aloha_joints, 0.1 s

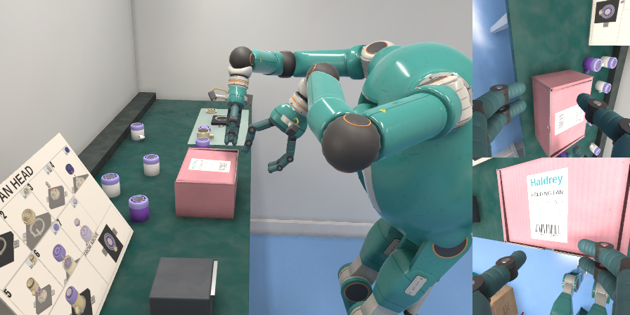R joints 81 50 -52 102 -91 75 -25, 497 -34 169, 10 46 -88, 4 -89 -46, 61, tips 0 -38 146, 12 39 146, -12 40 147. L joints 81 67 -52 144 -118 97 87, 416 163 199, 56 -2 -83, 83 -5 56, 59, tips 0 39 146, 12 -38 147, -12 -37 146. Torso joints 458. Base. Camera 445 1124 607, 3 -92 -39, -100 -4 2
[1.408, 1.172, -0.908, 2.513, -2.060, 1.693, 1.521, 0.47, 0.000, 0.039, 0.146, 0.012, -0.038, 0.147, -0.012, -0.037, 0.146, 1.420, 0.879, -0.906, 1.783, -1.592, 1.313, -0.444, 0.48, 0.000, -0.038, 0.146, 0.012, 0.039, 0.146, -0.012, 0.040, 0.147, 0.458, 0.000, 0.000, 0.000]

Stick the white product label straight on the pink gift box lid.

[1.408, 1.171, -0.909, 2.513, -2.061, 1.694, 1.521, 0.48, 0.000, 0.039, 0.146, 0.012, -0.038, 0.146, -0.012, -0.037, 0.146, 1.369, 1.032, -0.835, 1.894, -1.504, 1.337, -0.477, 0.48, 0.000, -0.039, 0.146, 0.012, 0.039, 0.146, -0.012, 0.039, 0.147, 0.458, 0.000, 0.000, 0.000]
